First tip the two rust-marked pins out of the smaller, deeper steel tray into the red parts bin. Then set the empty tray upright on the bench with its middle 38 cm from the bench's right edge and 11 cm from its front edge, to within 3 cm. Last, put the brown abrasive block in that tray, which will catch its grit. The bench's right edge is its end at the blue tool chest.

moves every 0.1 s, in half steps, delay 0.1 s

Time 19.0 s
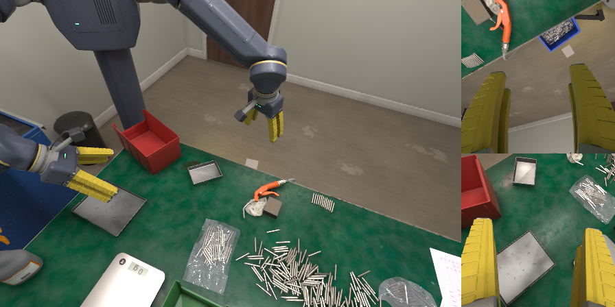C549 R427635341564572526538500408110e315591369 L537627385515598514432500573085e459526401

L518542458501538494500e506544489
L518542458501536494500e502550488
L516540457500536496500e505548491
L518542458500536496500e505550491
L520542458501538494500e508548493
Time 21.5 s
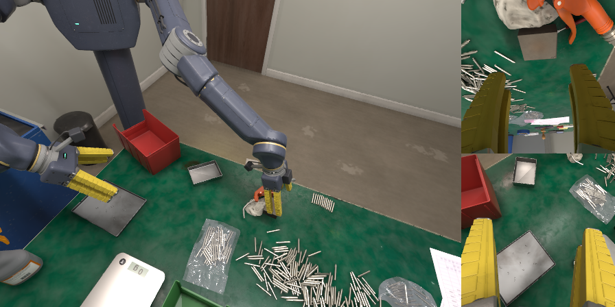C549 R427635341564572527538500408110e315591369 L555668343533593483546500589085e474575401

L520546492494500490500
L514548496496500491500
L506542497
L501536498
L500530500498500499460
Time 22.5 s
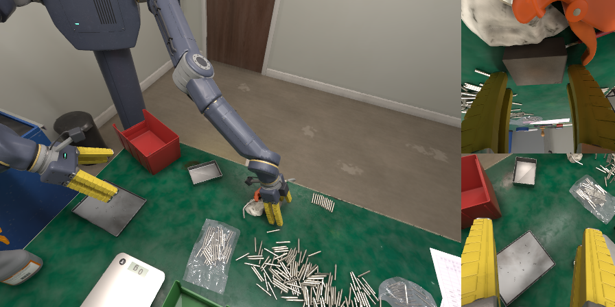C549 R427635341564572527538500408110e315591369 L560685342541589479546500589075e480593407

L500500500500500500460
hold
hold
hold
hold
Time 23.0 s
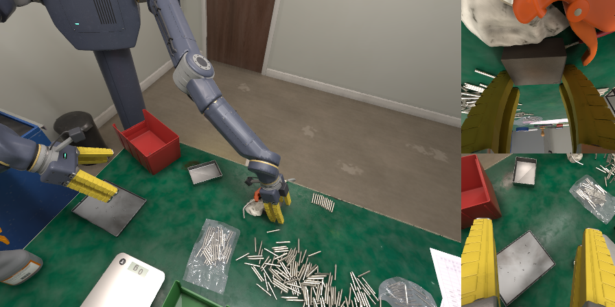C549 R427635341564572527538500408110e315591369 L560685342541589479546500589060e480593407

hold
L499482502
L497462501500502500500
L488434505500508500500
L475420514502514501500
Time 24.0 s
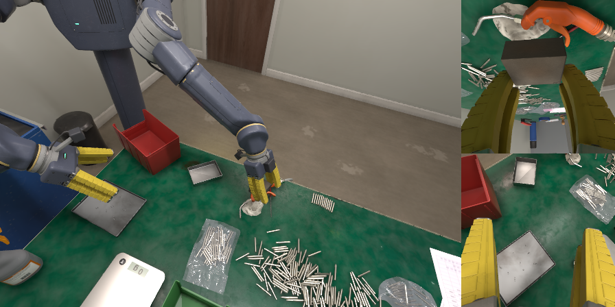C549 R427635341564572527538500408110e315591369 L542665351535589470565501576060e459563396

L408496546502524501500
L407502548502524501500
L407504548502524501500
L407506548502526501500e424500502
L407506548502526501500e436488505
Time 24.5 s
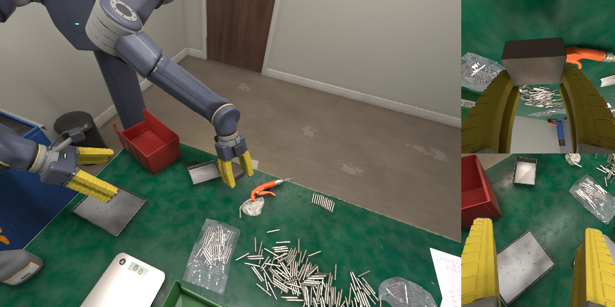C549 R427636341564572527538500408110e315591369 L518665363527589463581500559060e437558394

L408510546502524501500e464466504
L410514545502524501500e486454504
L420522539501522503500e499466502
L436530531501516503500e504486500
L463532519501510503500e505506498
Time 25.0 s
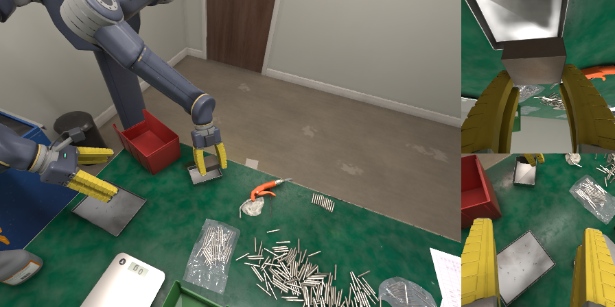C549 R427635341564572527538500408110e315591369 L494669375519589458591500541060e426552395

L486528509e505518498
L496518503e505514498
Le503504499
hold
hold
L500512500
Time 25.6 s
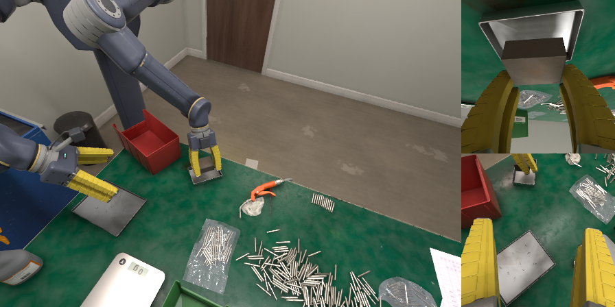C549 R427635341564572526538500408110e315591369 L491674377517589458592500538060e427554395

L500524500
L500532500e505528498
L498530499e505526498
L500526500e503524499
L500522500e502522501
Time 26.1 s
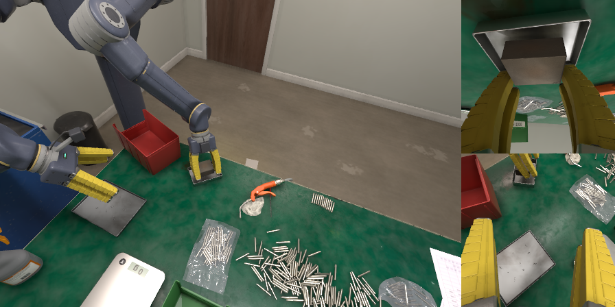C549 R427636341564572526538500408110e315591369 L491679376517589458592500538060e428560395

L500516500e502516501
L499514502500500500510e502512501
Le502506501
L500502500
hold
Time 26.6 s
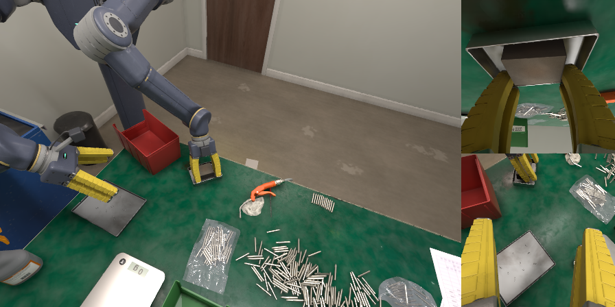C549 R427635341564572527538500408110e315591369 L491684376517589458592500538065e428564395

hold
hold
L500484500
L500462500500500500540e496466500
L500438500e495440502
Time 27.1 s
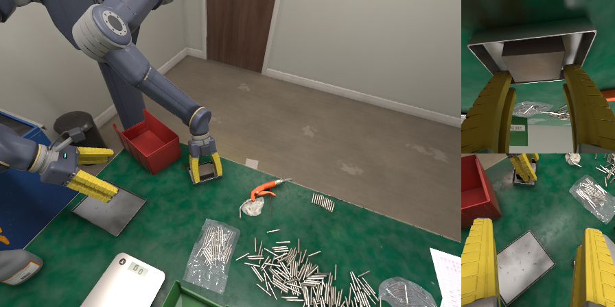C549 R427636341564572527538500408110e315591369 L491682376517589458592500538070e428563395

L499422502e495426504
L500420500e497420505
L500428500e510418507
L500446500e514434508
L500464500e508458506
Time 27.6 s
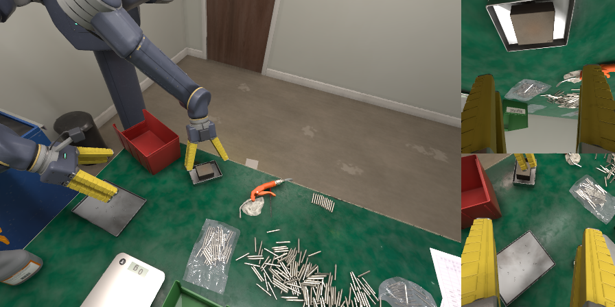C549 R427635341564572527538500408110e315591369 L491663377518589458592500539110e427544396

L500484500e503480504
hold
hold
L501500498
hold
hold
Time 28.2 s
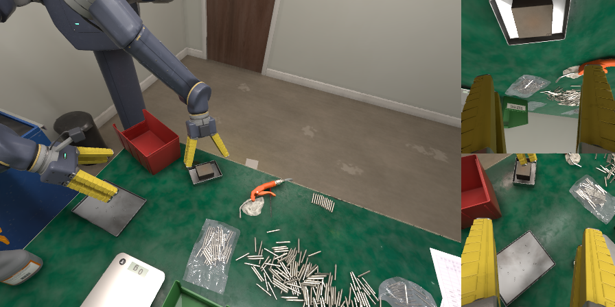C549 R427635341564572527538500408110e315591369 L491660377517589458592500538110e428539396

hold
hold
hold
hold
hold
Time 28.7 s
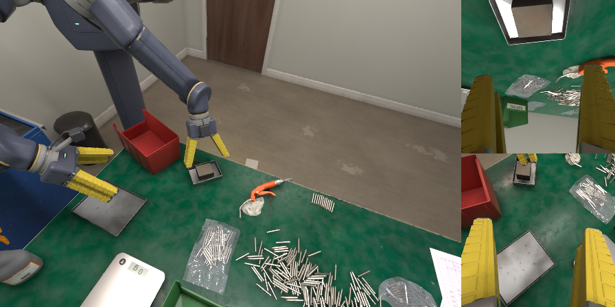C549 R427635341564572527538500408110e315591369 L491660376517589458592500538110e428539396

hold
hold
hold
hold
hold
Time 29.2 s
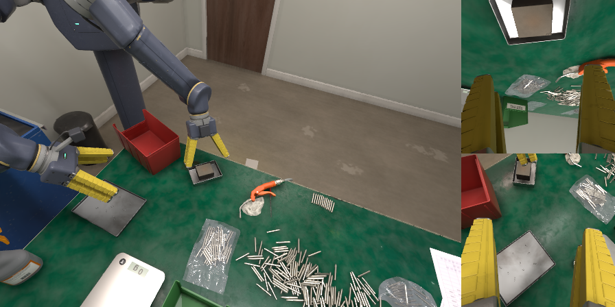C549 R427635341564572527538500408110e315591369 L491660376517589458592500538110e428539396

done
